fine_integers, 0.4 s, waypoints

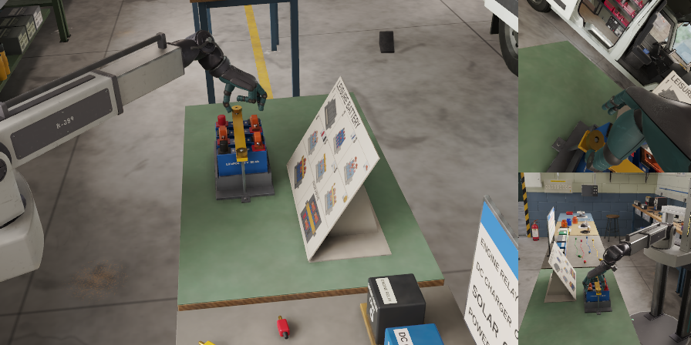R 778 253 143, 0 0 -100, 92 -39 0, 75, tips 15 2 122, 24 93 122, 6 92 123, -9 31 78, -18 32 70. Base. Camera 81 -1218 949, 38 76 -54, 88 -47 -5
77832,25309,14325,26142,17399,20,7519,1505,220,12207,2390,9250,12223,606,9227,12266,-852,3119,7814,-1807,3211,7001,0,0,0

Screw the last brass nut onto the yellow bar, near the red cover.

79863,25920,14325,26139,17395,21,7555,1510,207,12206,2386,9267,12195,601,9287,12239,-852,3107,7759,-1772,3264,7054,1,-2,0
